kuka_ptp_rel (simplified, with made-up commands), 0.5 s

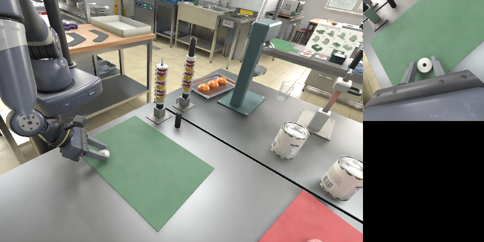R joints 39 52 99 64 52 37, 469 -130 17, 43 56 -71, 79 -61 0, 41. Torso joints 495. Base. Camera 859 -420 512, -32 73 -61, 87 48 11

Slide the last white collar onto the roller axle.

PTP_REL {A1 -0.24, A2 -2.91, A3 0.65, A4 -1.43, A5 0.93, A6 2.66}
GRIP(32.5)
